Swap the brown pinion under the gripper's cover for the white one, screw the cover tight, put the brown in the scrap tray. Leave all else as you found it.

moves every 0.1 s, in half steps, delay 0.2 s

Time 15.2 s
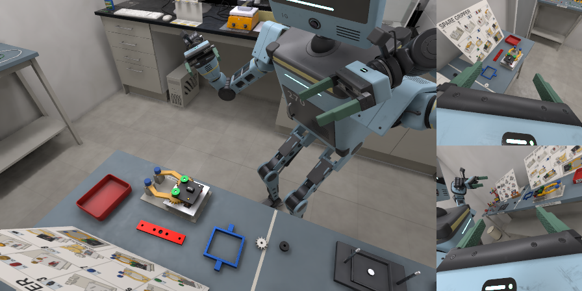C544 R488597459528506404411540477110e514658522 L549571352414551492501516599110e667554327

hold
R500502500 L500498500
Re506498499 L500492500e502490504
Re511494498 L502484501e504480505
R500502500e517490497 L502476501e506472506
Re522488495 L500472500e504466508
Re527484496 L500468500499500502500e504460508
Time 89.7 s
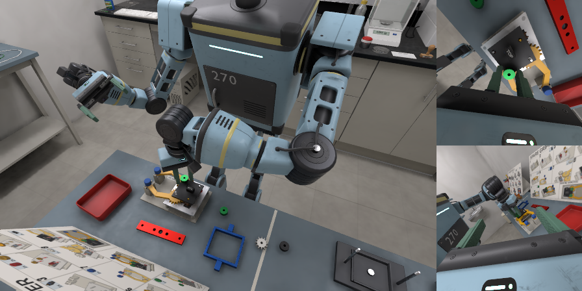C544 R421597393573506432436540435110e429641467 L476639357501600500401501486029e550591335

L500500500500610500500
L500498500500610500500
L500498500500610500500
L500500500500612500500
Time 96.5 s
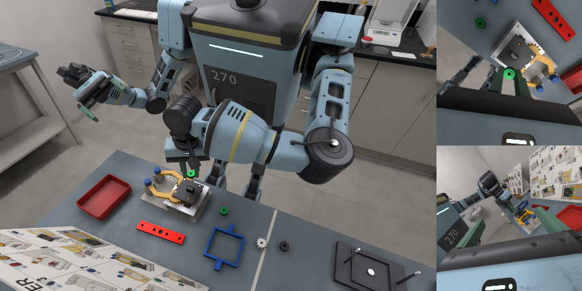C544 R421597393573506432436540435110e429641467 L483631354500600500400500496023e555587332

L560500477500538500500
L559500479501536498500
L559500479501536498500
L558500478500536500500
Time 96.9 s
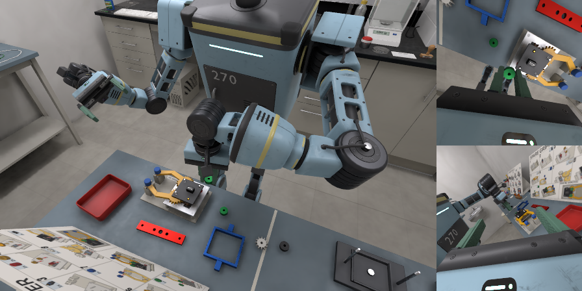C544 R421597393573506432436540435110e429641467 L497631349500600500403500524023e569586329

L558500478500536500500
L555504479500536500500
L548512481498536499500
L539520485498536499500
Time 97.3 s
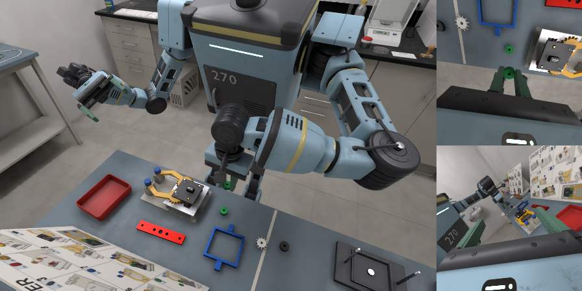C544 R421597393573506432436540435110e429641467 L511631344500600500415500553023e586585328

L529530488500536500500
L523540491501536498500e526506505
L515550495500538500500e517510504
L505556496500536500500
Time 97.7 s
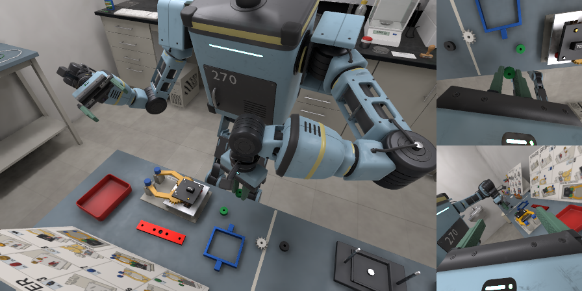C544 R421597393573506432436540435110e429641467 L518638341501600500433501574023e594586329

L503558499500534500500
L500552500500532500500
L500542500500520500500
L498526499
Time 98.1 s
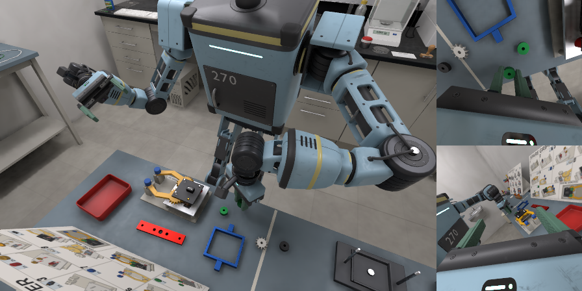C544 R421597393573506432436540435110e429641467 L519650341501600500455500589023e595590330

L500514500
L500508500
hold
hold
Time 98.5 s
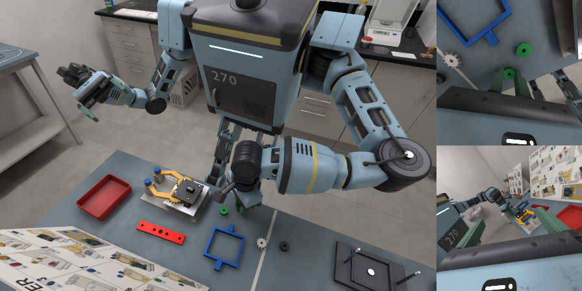C544 R421597393573506432436540435110e429641467 L519654341501600500457500590023e595592331

hold
L500498500
L500498500500500500511
L500498500
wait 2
